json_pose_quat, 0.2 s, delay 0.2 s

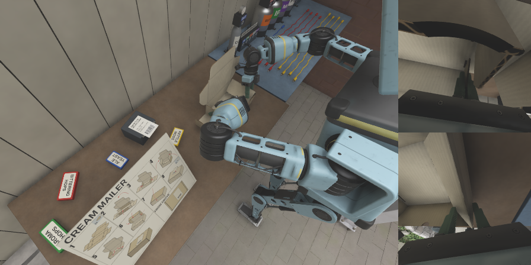R 480 -108 61, -35 13 -93, 14 -97 -18, 36. L 542 127 39, 60 7 -80, -10 99 0, 2. Base. Camera 206 652 858, 31 -41 -86, -71 -70 7
{"right": {"position": [0.480, -0.108, 0.061], "rotation": [0.079, -0.978, -0.084, 0.173], "gripper": 0.036}, "left": {"position": [0.542, 0.127, 0.039], "rotation": [0.319, -0.049, 0.946, 0.018], "gripper": 0.002}, "base": [0.000, 0.000, 0.000]}

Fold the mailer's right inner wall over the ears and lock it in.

{"right": {"position": [0.483, -0.119, 0.036], "rotation": [-0.003, -0.973, -0.076, 0.218], "gripper": 0.013}, "left": {"position": [0.542, 0.127, 0.029], "rotation": [0.337, -0.046, 0.940, 0.021], "gripper": 0.000}}
